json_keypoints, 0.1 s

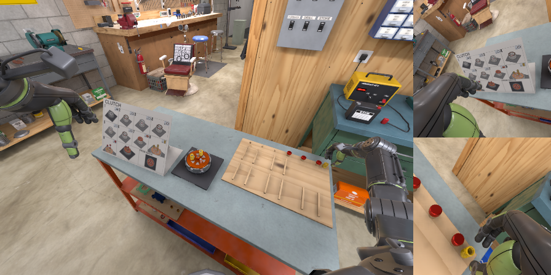R 437 -714 66, -1 -1 -100, 93 -36 -1, 28, tips 14 25 125, 24 69 125, 6 68 125, -10 40 66, -21 39 60. L 424 192 427, 0 0 -100, -100 0 0, 96, tips 15 12 123, 21 -106 124, 4 -106 125, -13 -107 122, -28 -104 102. Base. Camera 104 -21 656, 72 -16 -67, -22 -97 0
{"right": {"points": [438.5, -713.4, 185.8, 414.1, -705.8, 66.0, 459.2, -723.0, 65.5], "thumb": [14.5, 25.3, 124.6], "index": [24.2, 68.7, 124.9], "middle": [5.9, 68.4, 125.1], "ring": [-9.9, 40.2, 66.1], "little": [-21.3, 38.8, 59.8]}, "left": {"points": [424.2, 192.0, 546.9, 365.8, 191.6, 427.2, 481.8, 191.6, 426.7], "thumb": [15.0, 12.0, 123.1], "index": [21.1, -105.6, 124.2], "middle": [4.0, -106.2, 125.3], "ring": [-12.6, -106.9, 121.5], "little": [-28.2, -104.4, 102.2]}, "base": [0.0, 0.0, 0.000]}

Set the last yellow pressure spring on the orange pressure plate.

{"right": {"points": [441.1, -711.7, 178.0, 416.8, -704.2, 58.2, 461.8, -721.3, 57.7], "thumb": [14.6, 25.3, 124.6], "index": [24.7, 68.1, 124.9], "middle": [5.9, 68.6, 125.2], "ring": [-9.9, 40.3, 65.9], "little": [-21.1, 38.8, 59.8]}, "left": {"points": [424.4, 192.1, 546.8, 366.0, 191.5, 427.0, 482.0, 191.5, 426.5]}, "base": [0.0, -0.1, 0.000]}
